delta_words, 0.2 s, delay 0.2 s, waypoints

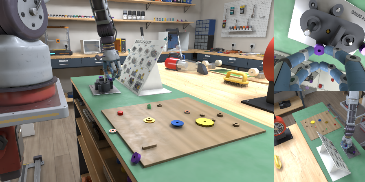R -127 216 1063, 11 99 9, -71 1 71, 18, tips 18 -17 147, 18 17 147, -18 6 144, -18 -8 144. Base. Camera 289, 0 27 96, 100 0 0

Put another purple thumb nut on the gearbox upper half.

R right 2 down 1 near 3 cw 12 close 14t500510496i500486495m500495498r500505498 B500500500
